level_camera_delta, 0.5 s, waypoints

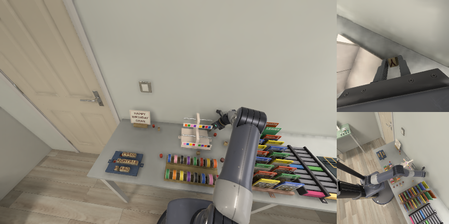R 345 704 614, -39 88 27, 80 18 58, 29. Base. Camera 730, 0 65 76, 100 0 0

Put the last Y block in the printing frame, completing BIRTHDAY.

R500500500500501500472 B500500500
